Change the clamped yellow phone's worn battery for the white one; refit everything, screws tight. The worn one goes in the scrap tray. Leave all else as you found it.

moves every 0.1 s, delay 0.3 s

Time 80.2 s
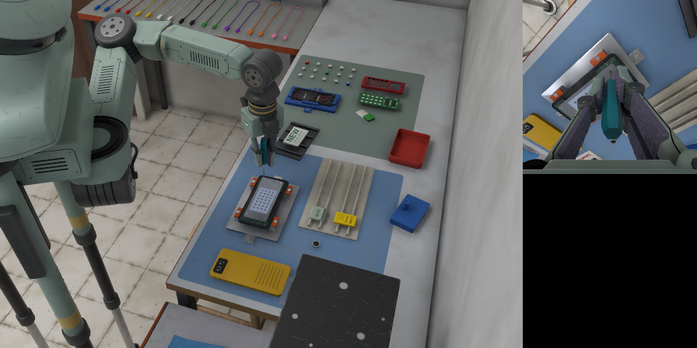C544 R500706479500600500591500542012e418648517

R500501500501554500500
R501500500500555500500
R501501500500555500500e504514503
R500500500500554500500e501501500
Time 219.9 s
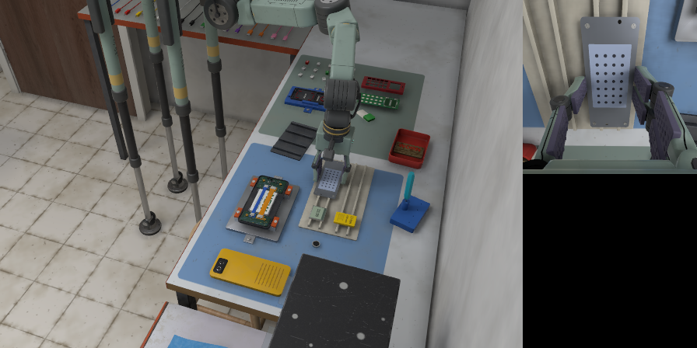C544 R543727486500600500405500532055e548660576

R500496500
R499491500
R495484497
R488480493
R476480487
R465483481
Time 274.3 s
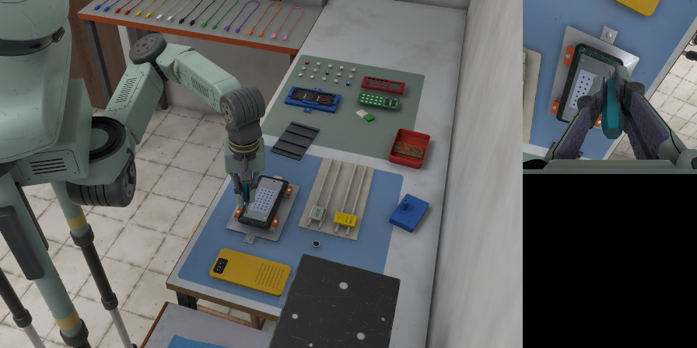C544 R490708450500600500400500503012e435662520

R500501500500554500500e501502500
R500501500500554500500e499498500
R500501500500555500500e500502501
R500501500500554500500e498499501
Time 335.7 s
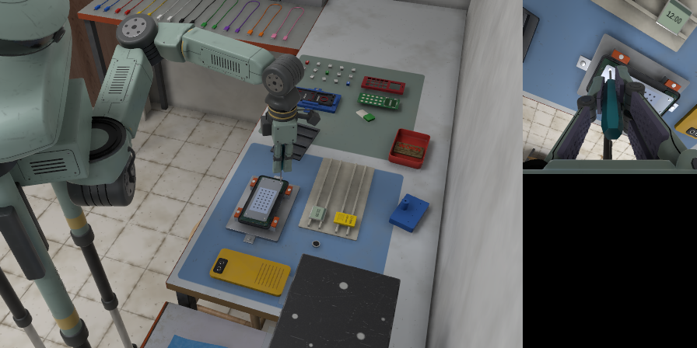C544 R511707476500600500524500403012e430648517

R500501500500449500500e500500500
R500501499500468500500e501506502
R500502499500487500500e503510503
R499503501
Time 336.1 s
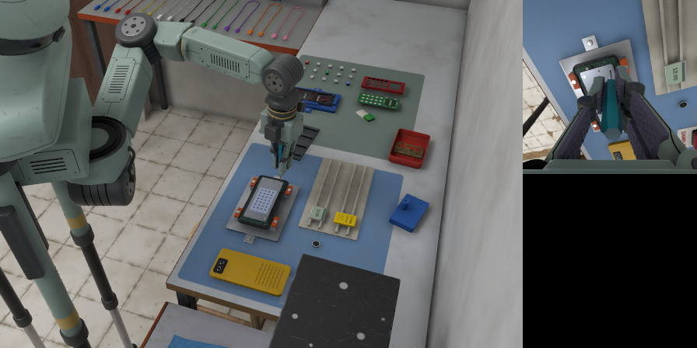C544 R511708476500600500590500456012e430647516

R499501502
R500501501
R501501499
R501501500
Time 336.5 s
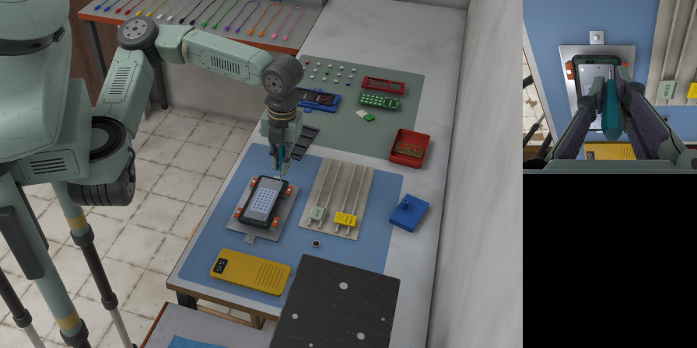C544 R510708476500600499594500467012e430650517

R500501502
R501501501
R502501498
R501501498
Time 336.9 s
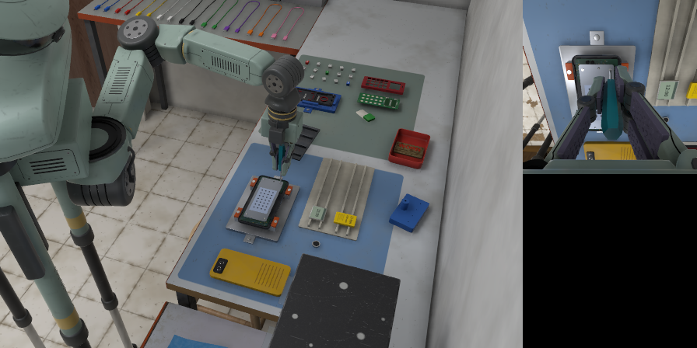C544 R511708476500600500594500467012e430650517

R500501500
hold
hold
R500501500500522500500
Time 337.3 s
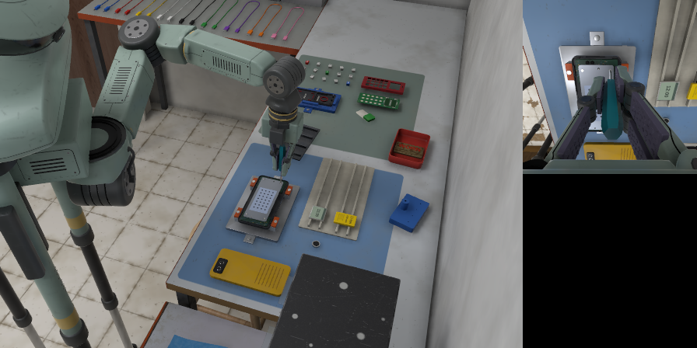C544 R511708476500600500594501467012e431649517

R500501500500544500500
R500501500500553500500
R500501500500554500500e504522505
R500501500499556500500
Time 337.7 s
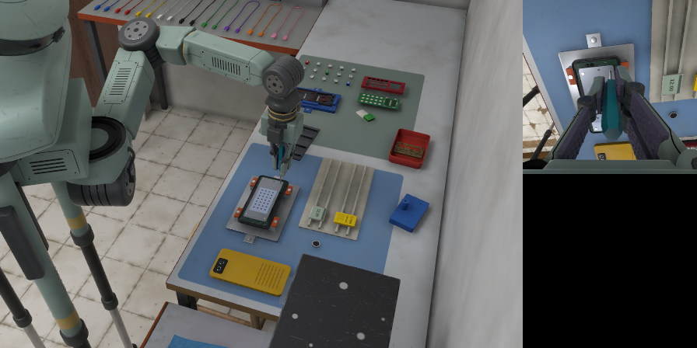C544 R511708476500600500585500448012e431651517

R500501500499555500500
R500501499500556500500
R500501499500555500500e501500500
R500501499500554500500
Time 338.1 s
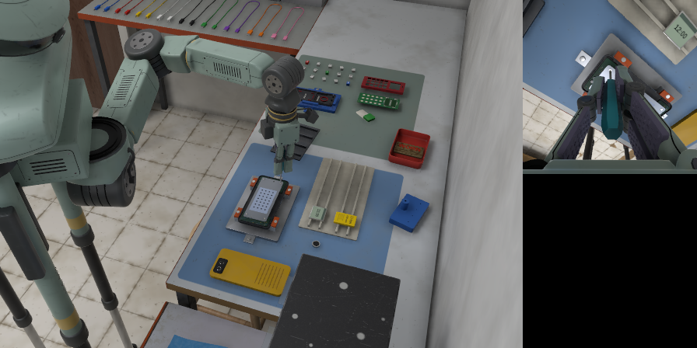C544 R511708476500600500513500401012e433661520

R500501500500555500500e501506501
R500501499500555501500e500498500
R500501499500555501500e500494499
R500501499500555500500
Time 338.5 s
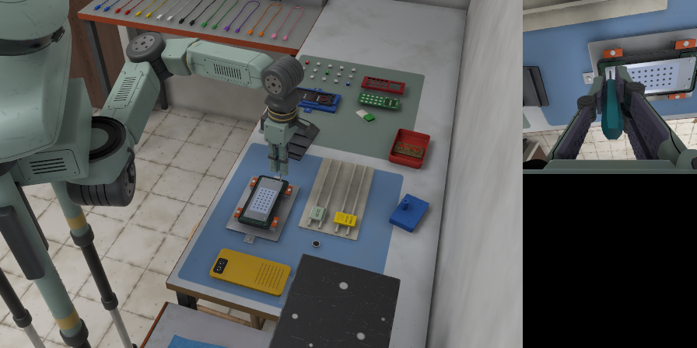C544 R511708476501600500447500415012e433661520

R500501500500554500500e499499500
R500501500499555501500e499498500
R500501500500554500500
R499501499500555500500e500501500
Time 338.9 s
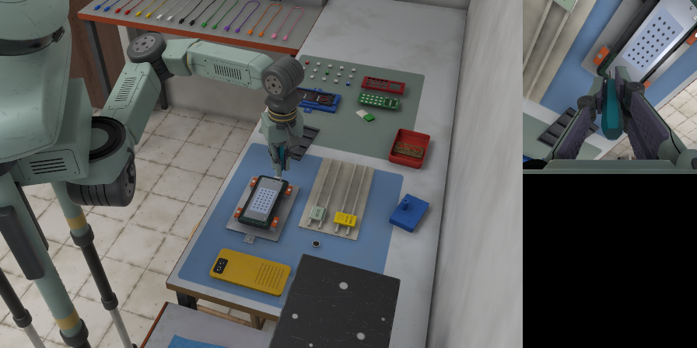C544 R511708476500600500402500480012e433662520

R499501499500556500500e498497500
R499501500500554500500
R500501500500554501500e501500500
R500501500500554501500e501496499
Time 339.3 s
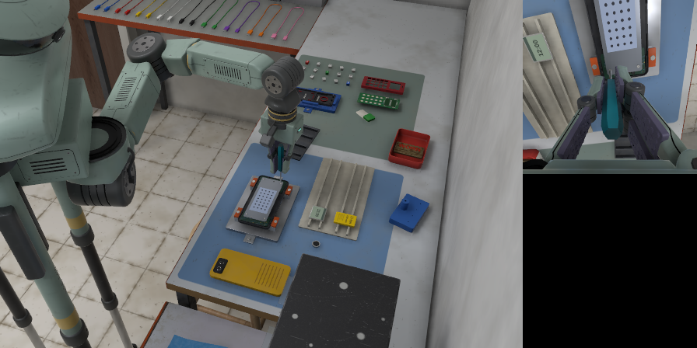C544 R511708476500600500417500556012e433661520

R499501500500554500500
R499501500500556500500
R500501500500551500500
R500501500500533501500
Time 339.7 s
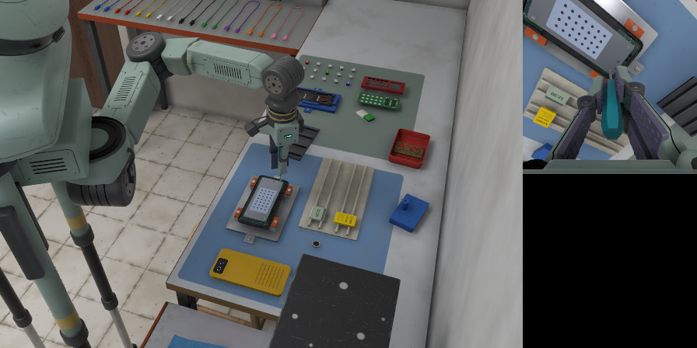C544 R511708476500600500482500598012e433661520

R500501500500512500500
R500497500500502500500
R500494500500497500500
R500493500500478500500
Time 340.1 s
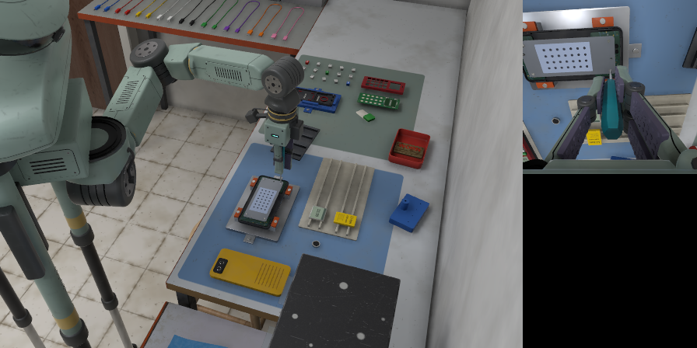C544 R511708476500600500539500592012e434666520

R500497500500457500500
R500500500500446500500e495481497
R500501500500444500500
R500500500500445500500
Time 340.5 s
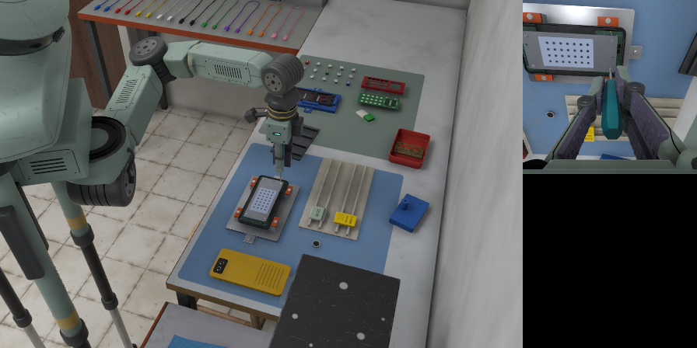C544 R510707476500600500520500598012e434664520

R501500500500445500500
R501500499499446500500
R500500500500445499500e496490498
R500500500500444500500
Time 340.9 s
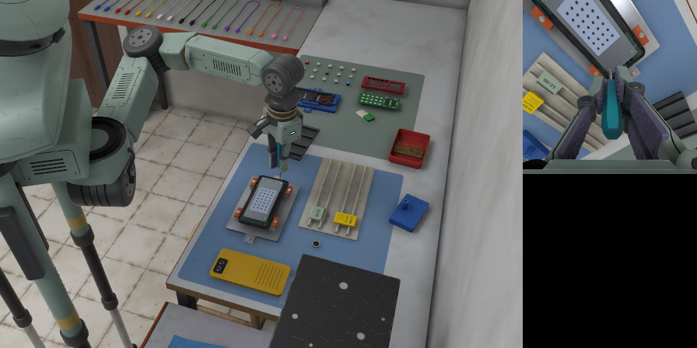C544 R511707476499600500434500575012e432655518

R500501500500444500500
R500501501500444500500
R500500501500445500500e498496499
R500500500500446500500
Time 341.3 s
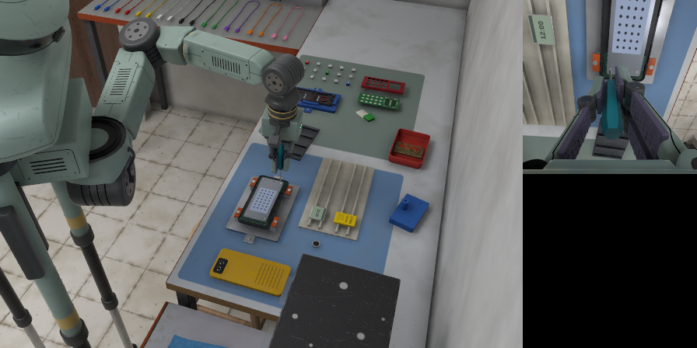C544 R511707475500600500401500516012e431651518

R501501500500445500500e500502501
R500500500500445500500e500502501
R500500500500449500500
R499502500500468500500
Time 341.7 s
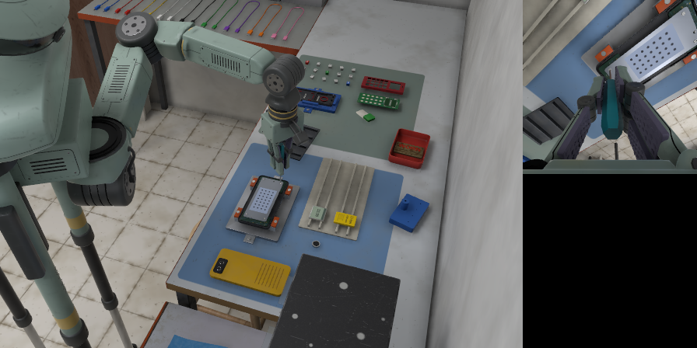C544 R511707476500600500421500438012e430647516

R499503500500488500500
R501503501
R502501501
R500501500
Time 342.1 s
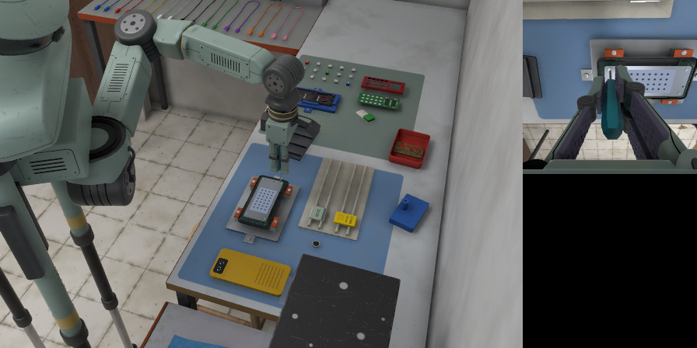C544 R511708476500600500468500405012e430645516

R499501499
R500501499
R502501500
R501501499500500500500
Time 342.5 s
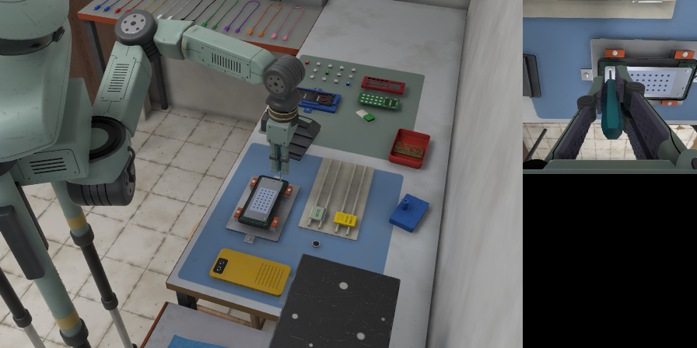C544 R511708476500600500469500405012e430645516

R499501498
R499502499
R500502501
hold
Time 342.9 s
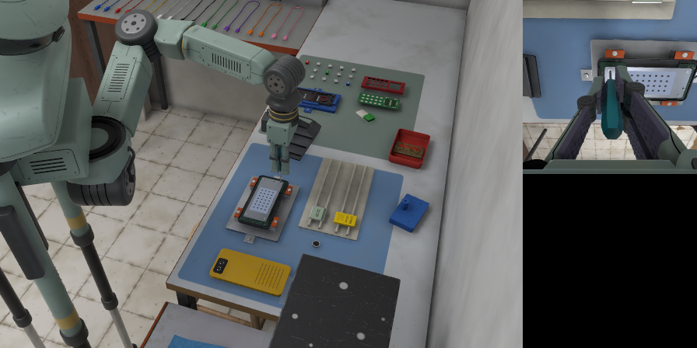C544 R511708475500600500469500405012e430645516

hold
hold
R500499501
R500497501
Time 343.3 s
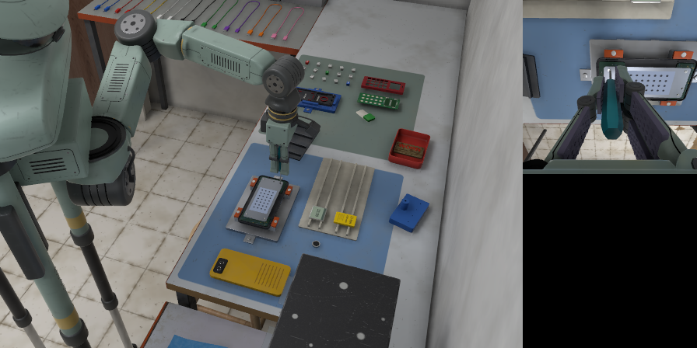C544 R511708475500600500469499405012e430645516

R500499500
R500502499
R500503501
R499501502
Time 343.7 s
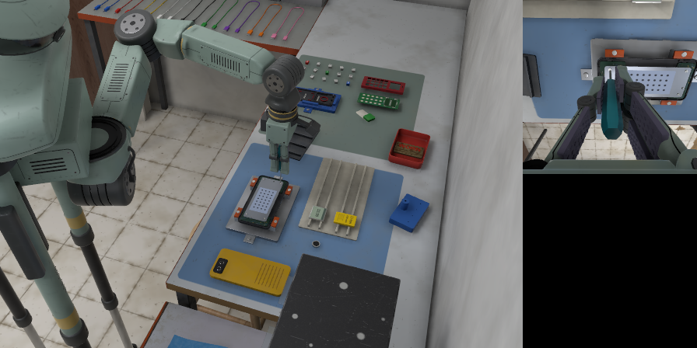C544 R511707476500600500469500405012e430645516

R500501501
R502501498
R501501499
R500501501
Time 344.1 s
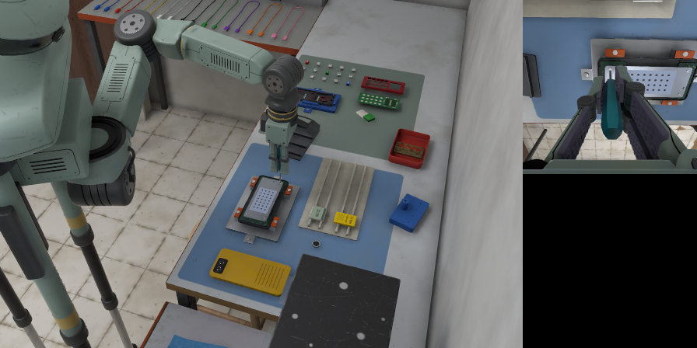C544 R510708476500600500469500405012e430645516

R500501501
R502501499
R501501500
R500501502
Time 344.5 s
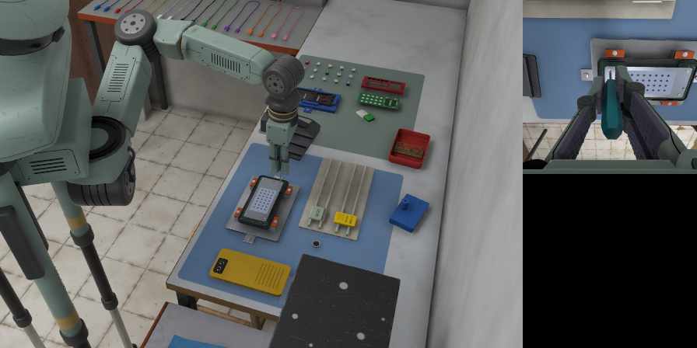C544 R511708476500600500469500405012e430645516

R499502502
R499502500
R500502499
hold
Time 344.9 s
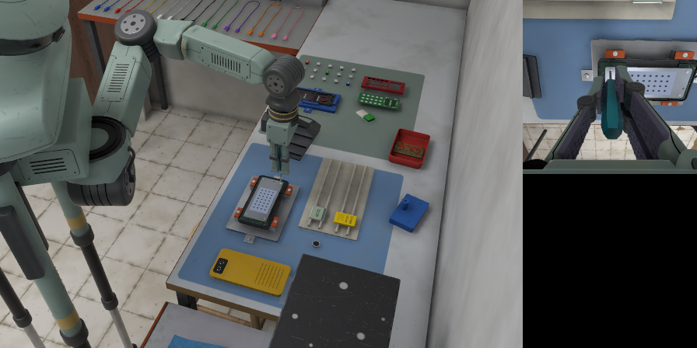C544 R511708476500600499469499405012e430645516

hold
R499498500e500506502
R499494500e501509503
R500491500e502509503
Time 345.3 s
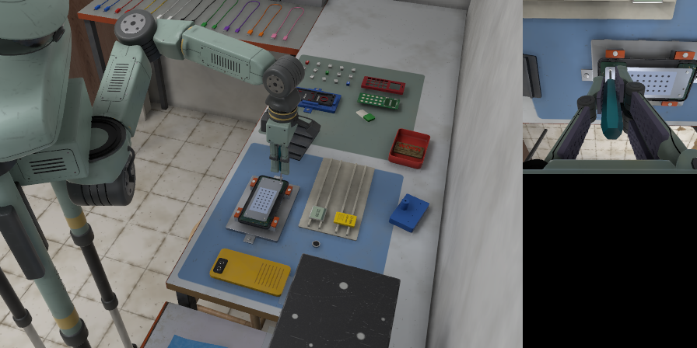C544 R511708476500600500469500405012e430645516

R501491499e502508503
hold
R500499500
hold
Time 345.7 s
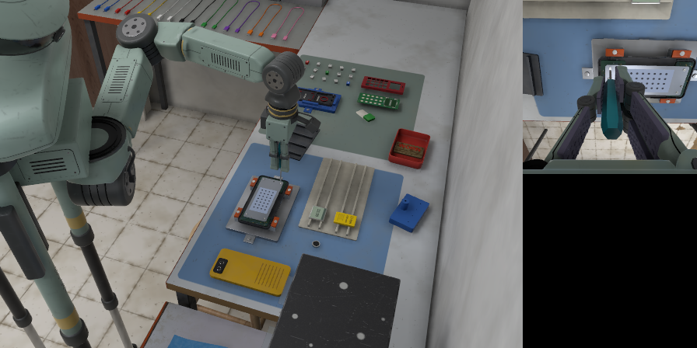C544 R511705476500600500469500405012e430648517

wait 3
R500502500
R500504500
R500506500
R500505500
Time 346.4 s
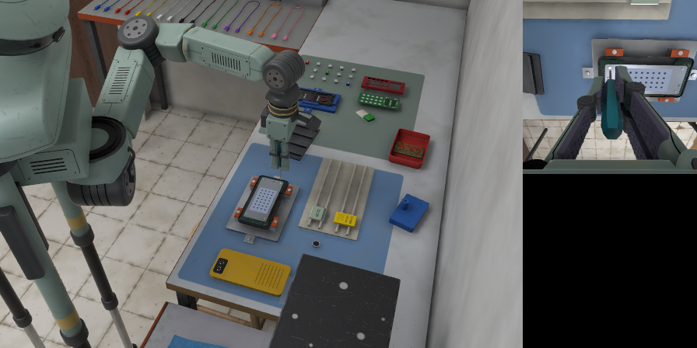C544 R511705476500600500469500405012e431649517

R500503500500498500500
R500501501500497500500
R501502500
R501504500
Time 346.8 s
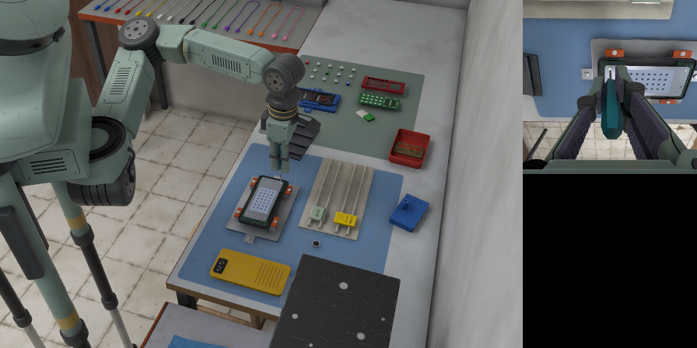C544 R511707476500600500469500405012e431650517

R499504499
R497501499
R499501500
R502501501
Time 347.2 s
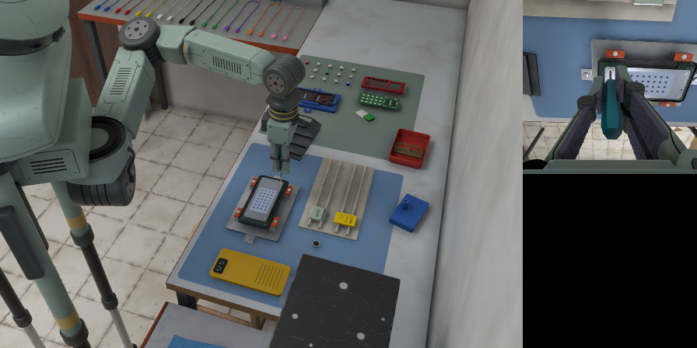C544 R511708476500600500471500404012e431650517

R500500500
R498500499
R499500500
R501500502
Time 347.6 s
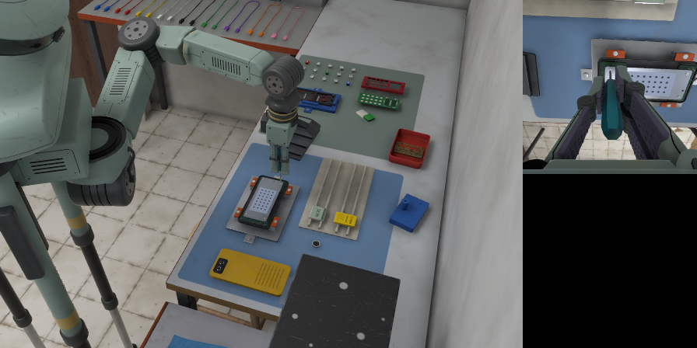C544 R511708476499600500471499404012e431650517

R500500501
R498500500
R498500499
R500501500
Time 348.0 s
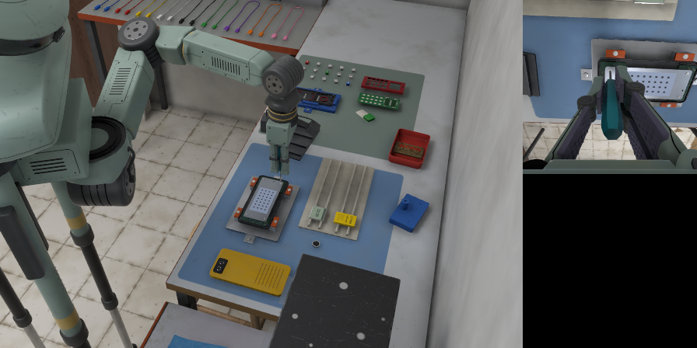C544 R511708476499600499471499404012e431651517

hold
hold
R500501500
hold
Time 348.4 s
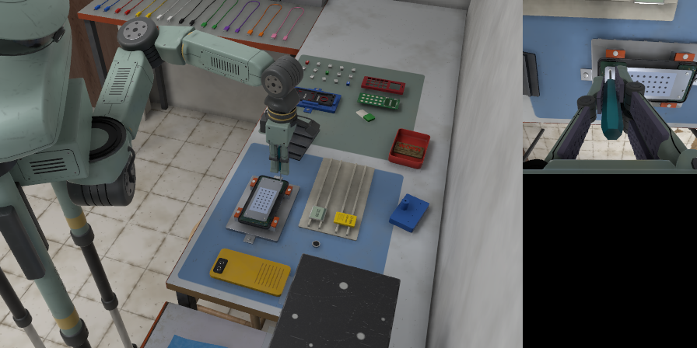C544 R511708476500600500471500404012e430651517

R500501500500503500500
R500501500500519500500
R500501500500538500500
R500501500500548500500
R500501500500549500500
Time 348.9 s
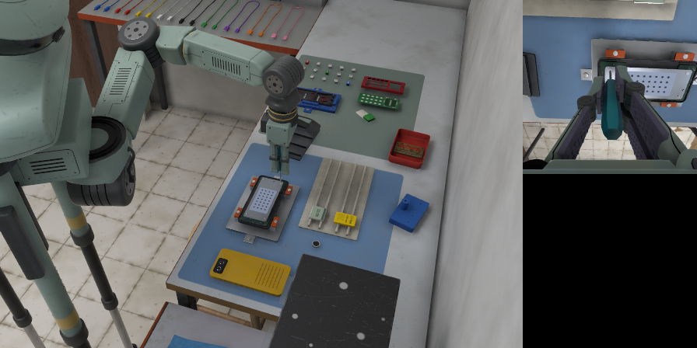C544 R511708476500600500467500405012e431651518

R500501499500550500500
R500501499500549500500
R500501500500550500500
R500501500500547500500
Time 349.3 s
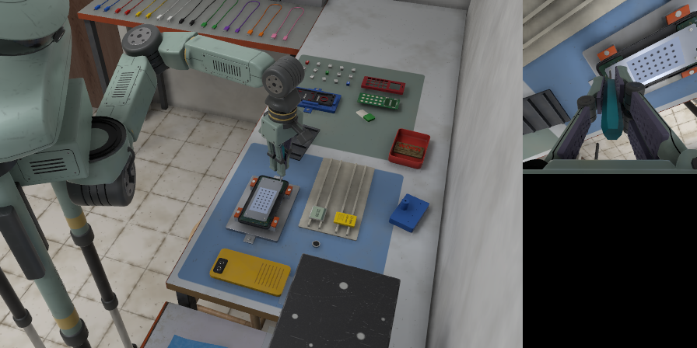C544 R511708476500600500416500446012e432658519

R500501500500530500500
R500501500500513500500
hold
hold
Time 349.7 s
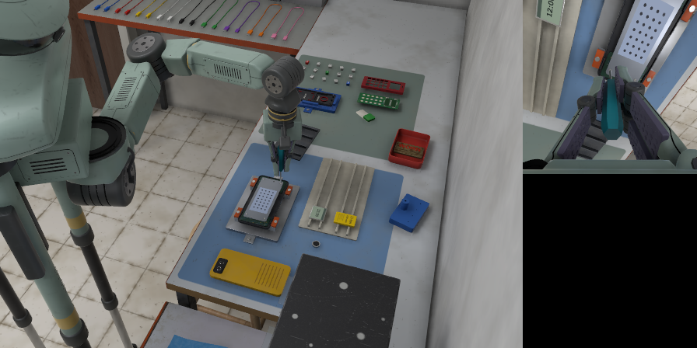C544 R511708476500600500400500509012e433663520

hold
R500501500500512500500e496490499
R500501500500521500500e497488498
R500501500500517500500
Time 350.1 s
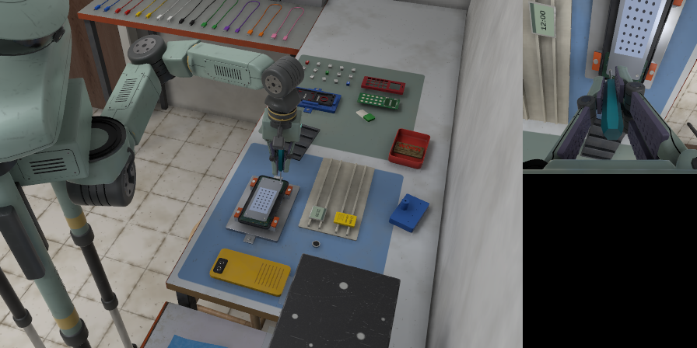C544 R511708476500600500401500514012e433663520

hold
hold
hold
hold
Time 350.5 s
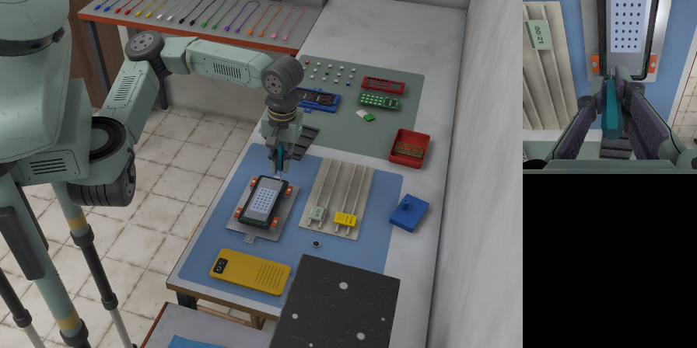C544 R511708476500600500406500534012e432660520

R500496500
R499492500500497500500
R498489500500486500500
R497491501500473500500
R496496501500460500500
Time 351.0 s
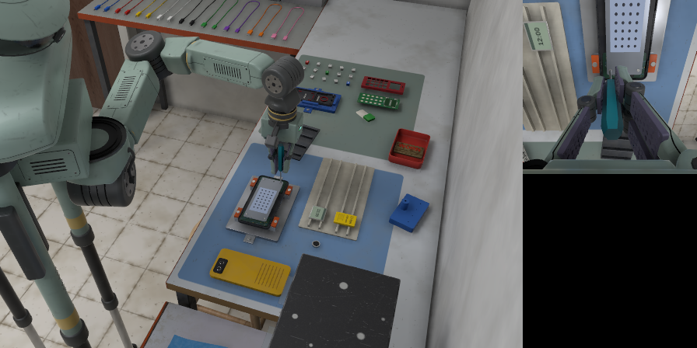C544 R511707476500600500406500533012e432659519

R495498502500452500500
R495498502500449500500
R495499502499448500500
R495500502500447500500
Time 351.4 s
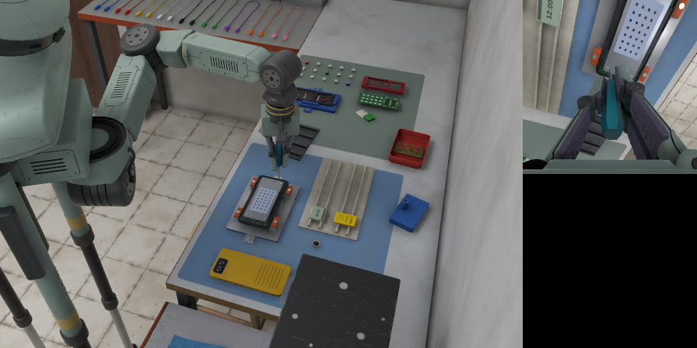C544 R509705476500600500401500490012e431655519

R494500502500447500500e492492498
R494500502500448500500e493496499
R495500502499447500500e494500500
R495500502500446500500e495500500
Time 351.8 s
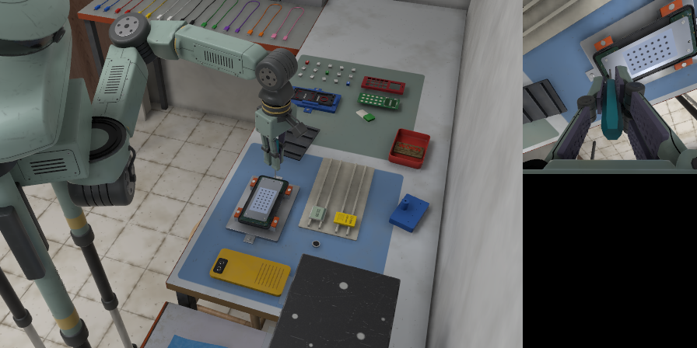C544 R507704477500600500443500418012e426647517

R495500502500446500500e494497499
R494500502500447500500e494500500
R494500502500447500500e493497499
R494500502500447500500e495503501
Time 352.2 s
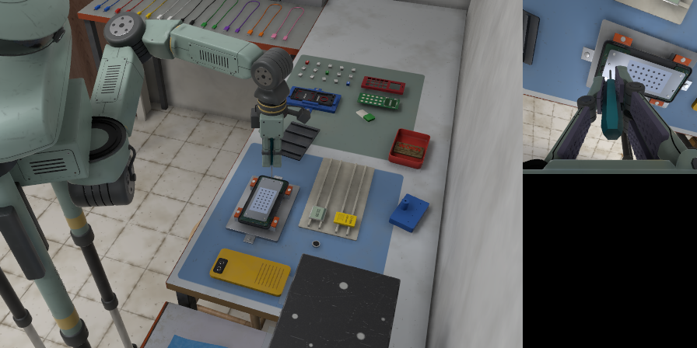C544 R505705478500600500507500400012e424647517

R495499502499447501500e495499500
R495500501499449500500e496504501
R495500502500451500500e495501500
R496500501500457500500e494495498
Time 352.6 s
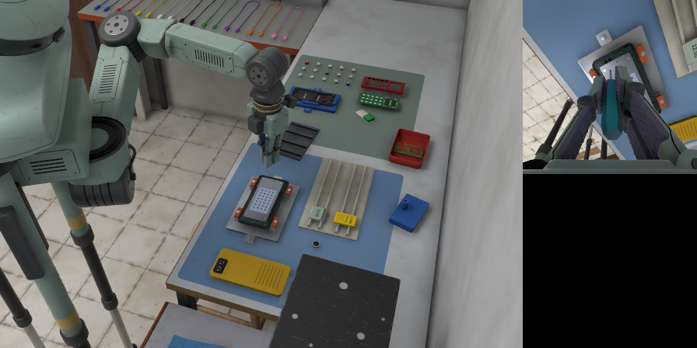C544 R502705479500600500574500433012e421646517

R497500501500465500500e496497499
R497500501500477500500e499507502
R498500501500487500500
R499500500500493501500e500504502
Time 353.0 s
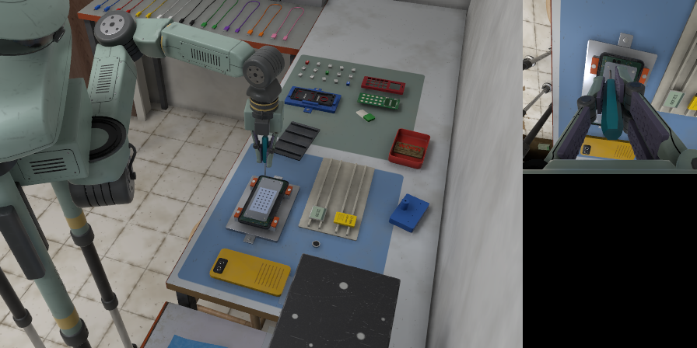C544 R501705479500600500600500494012e418646517

hold
R501500500500500500500
hold
R500500500
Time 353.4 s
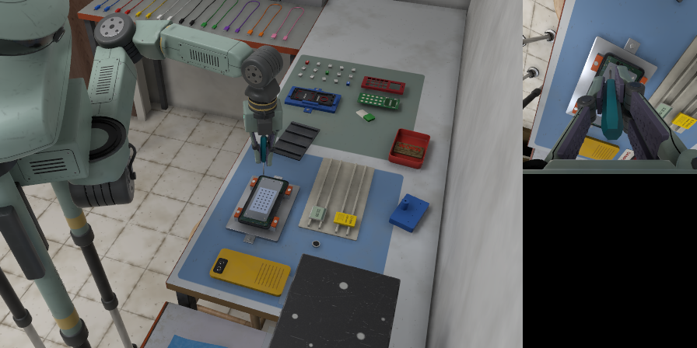C544 R500704479500600500599500512012e418648517

R500503500
R500506500
R500506500
R500505500
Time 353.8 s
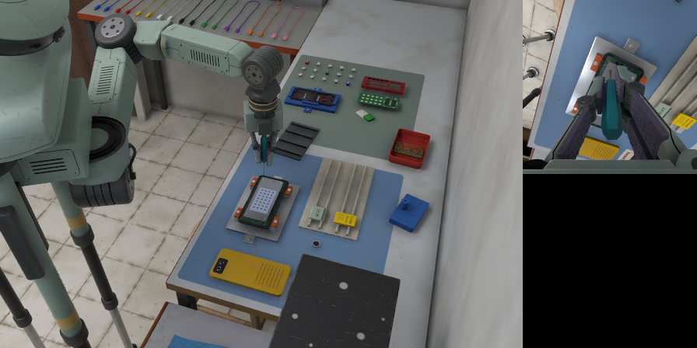C544 R500705479500600500599500512012e418648517

R500505499
R500504499
R499502500
R499501502
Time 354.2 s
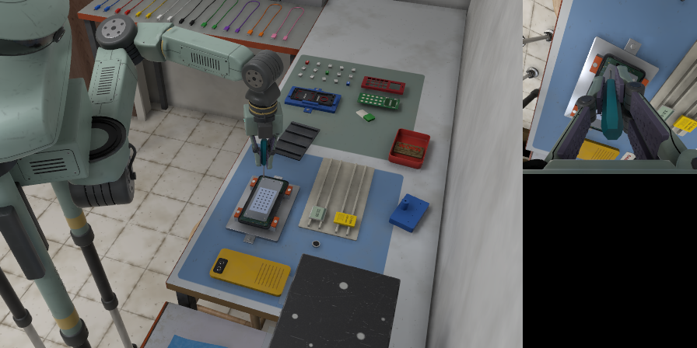C544 R500707479500600500599500512012e418649518

R500501501
R502501500
R501501500
R499501502
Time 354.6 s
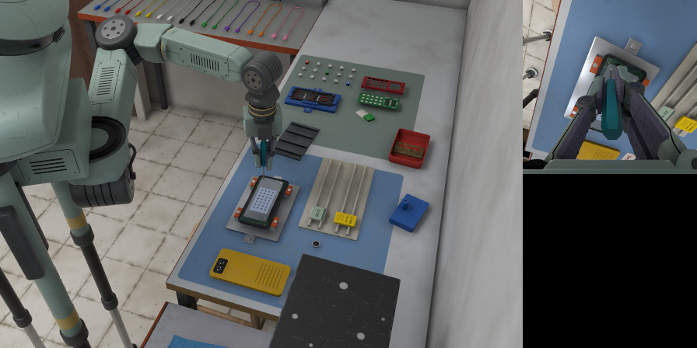C544 R500708479500600500599500512012e418650518

R500500501
R502500499
R502501499
R500501500
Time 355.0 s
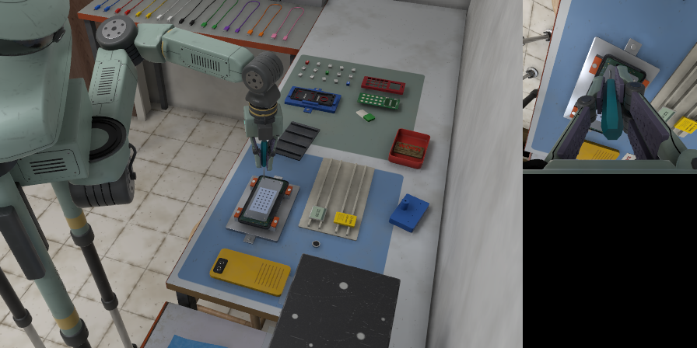C544 R500708480500600499599500512012e418650518

hold
hold
hold
R500501500500522500500
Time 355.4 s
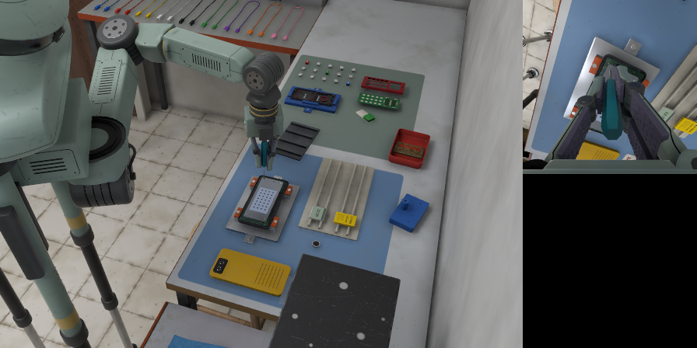C544 R500708479500600500599500512012e419649518

R500501500500544500500
R500501500500555500500
R500501500500556500500
R500501500500555500500e506523505
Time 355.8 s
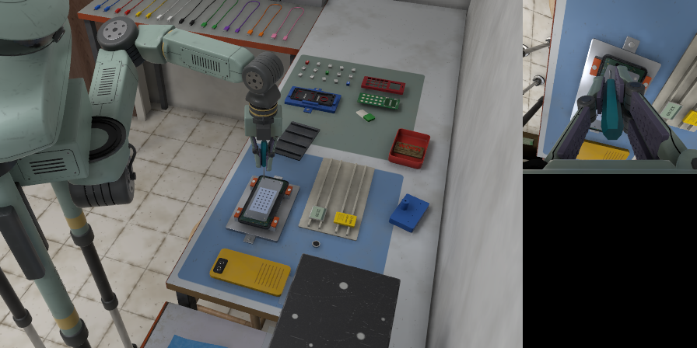C544 R500708479500600500600500491012e419650518

R500501500500555500500
R500501501499555500500e500505501
R500501500499556500500
R500501500500554500500
